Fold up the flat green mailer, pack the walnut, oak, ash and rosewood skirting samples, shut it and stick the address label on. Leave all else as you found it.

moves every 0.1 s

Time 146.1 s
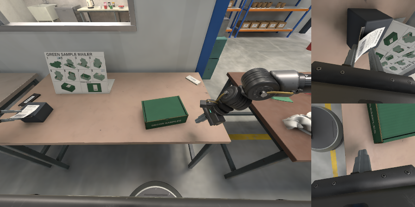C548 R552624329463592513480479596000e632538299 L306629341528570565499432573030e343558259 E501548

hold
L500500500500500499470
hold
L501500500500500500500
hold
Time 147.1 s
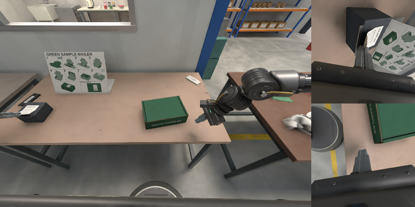C548 R552624329463592513480479596000e632538299 L306627342528570565499432573000e343558259 E501548

L500477507
L500473511
L500472515
L500473517
L501472516
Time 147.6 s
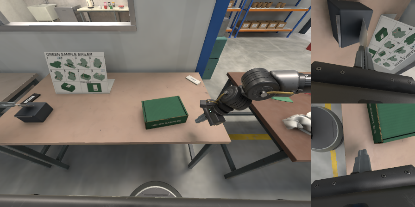C548 R552624329463592513480479596000e632538299 L306613349528570566499432573000e345552266 E501548

L500473512
L500476507
L500481502
L500489500
hold
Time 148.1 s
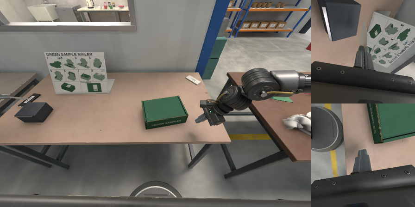C548 R552624329463592513480479596000e632538299 L306603351528570566499432573000e347546271 E501548

hold
hold
L515501501
L531501501500499500500
L546499501500499500500
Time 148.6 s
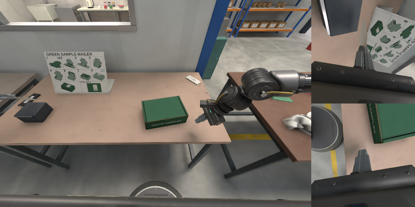C548 R552624329463592513480479596000e632538299 L312604352528570566498432573000e345546263 E501548

L554497500500499500500
L560497501500499500500
L561498502500498500500
L563500503
L563500502500499499500
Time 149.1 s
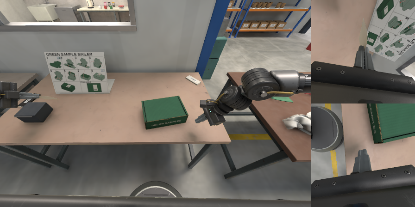C548 R552624329463592513480479596000e632538299 L347603353525571566496432573000e340551246 E501548

L562499502500499499500
L563500502500499500500
L562500503500499500500
L563500502500499499500
L562500502500499499500
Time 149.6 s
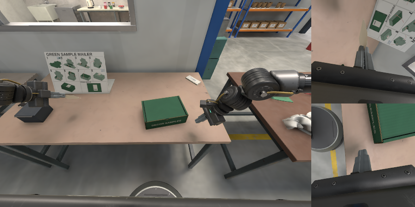C548 R552624329463592513480479596000e632538299 L380603355523570567494432573000e341550249 E501548

L562500502500499500500
L562500502500499500500
L562499502500499499500
L562499503500499499500e519485549
L561500502500499500500e526482555
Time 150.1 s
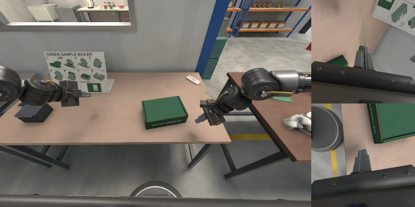C548 R552624329463592513480479596000e632538299 L414603356522570568492432573000e347545270 E501548

L562500502500498500500e534481560
L561500502e542481561
L562499502500499500500e550479560
L562499502500499500500e561477559
L562500502500498500500e570476555
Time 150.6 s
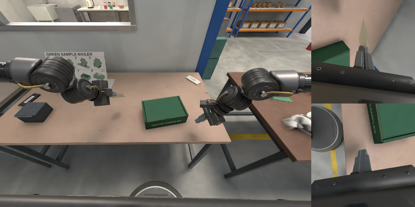C548 R552624329463592513480479596000e632538299 L447603358520570569490432573000e371533303 E501548

L561500502500498500500e574478547
L562499502500498500500e578480539
L562499502e581478529
L561499502500498500500e579481520
L561499502e574490514
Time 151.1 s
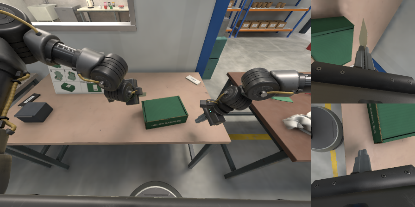C548 R552624329463592513480479596000e632538299 L480602359517570569487432572000e413522322 E501548

L562500501500498500500e571496509
L561500501e567498503
L558502501500499500500e560501499
L551503501500499500500
L538508501500499499500
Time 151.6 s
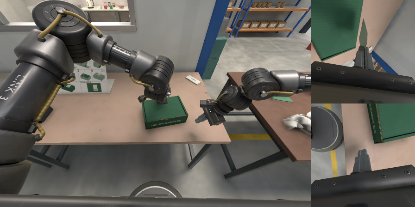C548 R552624329463592513480479596000e632538299 L511604360515570569486432572000e447522324 E501548

L524514501
L511516501
R498500501500500500528 L503515500500500500500
R494498510498499501500 L501511496
R487496522495497503500 L501508492
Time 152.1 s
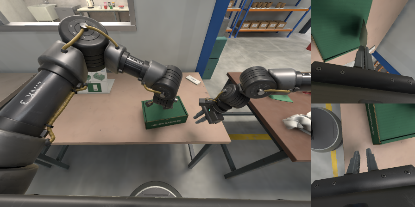C548 R551623332461592510479481596024e631538300 L516611360515570570485432572000e455529324 E501548

R479494536493494505500 L501510489
R473492546491493506500 L501514487
R469490552490492507500 L502517487
R469491551490492507500 L502519488
R470493544492494506500 L501519491e511511499
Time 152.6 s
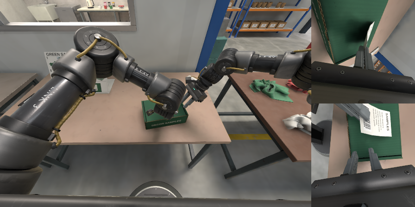C548 R536619356451586488468495594028e611539315 L517619353515570569485432572000e460534324 E501548

R469497536493495505500 L501519492
R468504523495497503500 L501516494
R467510512497498502500 L500513497
R469515502 L500508499
R473518497
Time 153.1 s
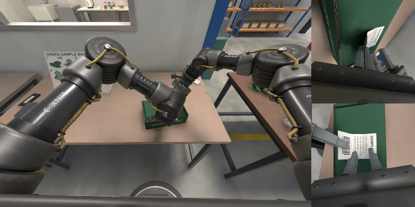C548 R520623365448583479463500593028e588544325 L517626351515570569485432572000e463540324 E501548

R481518496
R488517498
R494514499
R498510500
R499509500
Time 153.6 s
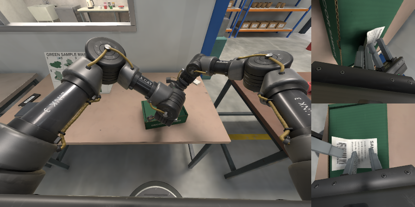C548 R514629364448583479463500593029e584548327 L517627352515570569485432572000e463540325 E501548

L501498500
hold
hold
L501497500501500500512
hold
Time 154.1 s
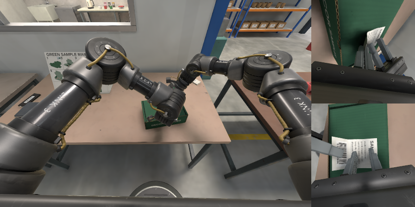C548 R514629364448583479463500593029e583548327 L517627352515571569485432572000e463540325 E501548

hold
hold
hold
hold
L499499500
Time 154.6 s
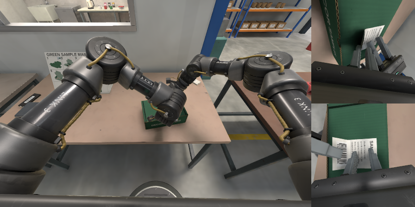C548 R514630364448583480463499593028e584549327 L517626351515570570485432572012e464540324 E501548

L498495497
L493490492e499485498
L481484489e498470495
R500503499 L467481487498501500500e488459494
R500496499 L453482487494501502500e467456498
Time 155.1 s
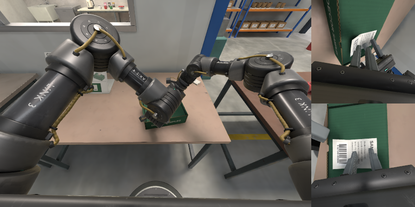C548 R514630364448583480463499593029e584549327 L509619346516570569486432572012e462528323 E501548

R500489495 L442485488488502504518e440466503
R502484486 L437489488482504505500e415476504
R504487479 L441492488480506505500
R504496479 L453494489482506505500
R504506484 L469497492487504504500
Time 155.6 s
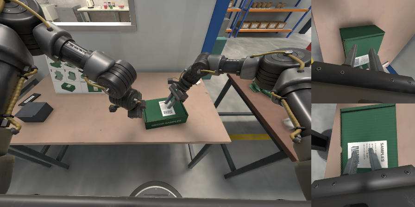C548 R515625356448583480463499593028e593546324 L479613339513589543497457590030e424516322 E501548

R503513492 L486499497493502502500
R502516498
R501514500
R500509500
hold
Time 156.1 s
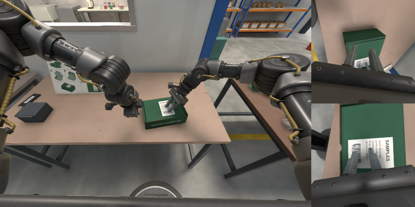C548 R516630355448583480463499593028e593549324 L477613339513591540499460592030e418516321 E501548

R499507500 L499501501
hold
hold
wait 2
L499501503
hold
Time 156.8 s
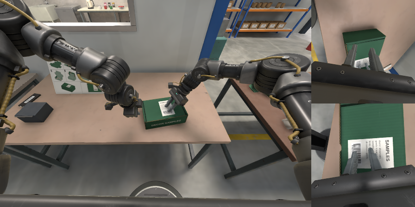C548 R516630355447583481463498593028e593549324 L476613339513591540499460592030e417517321 E501548

hold
hold
R504496500
R511485501499501498503
R524477503501503495500
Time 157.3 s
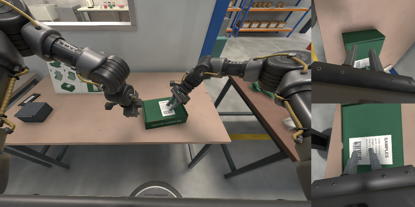C548 R518627354448583480464500593028e595547323 L476614339513591540499460592030e417517320 E501548

R539476503503504492500
R550479503503505489500
R556484504503506488500e520471486
R557487505503507487500
R556487505503507487500
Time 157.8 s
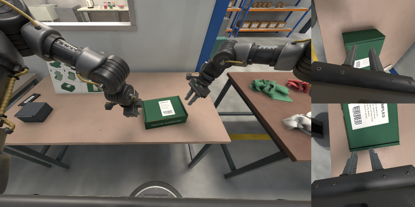C548 R547616357466594491475500597031e607532316 L476613339513591540499460592030e417517321 E501548

R546489503503505490500
R535491502502504492500
R519496501
hold
R500501500500500499500
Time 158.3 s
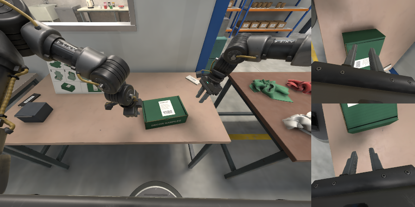C548 R559614358474597495480500598031e612527312 L476613339513591540499460592030e417517321 E501548

hold
hold
hold
hold
hold
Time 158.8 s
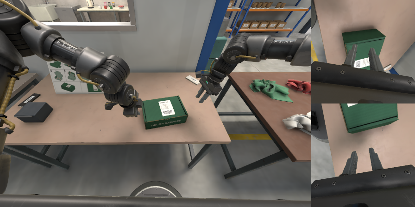C548 R559614358475597495480499598031e611527312 L476613339513591540499460592030e417517321 E501548

hold
hold
hold
hold
hold
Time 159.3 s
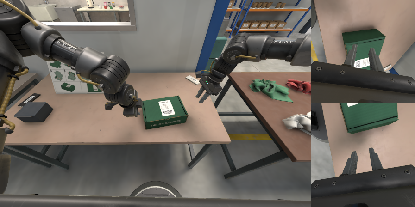C548 R559614358475597495480499598031e611527312 L476613339513591540499460592030e417517321 E501548

done
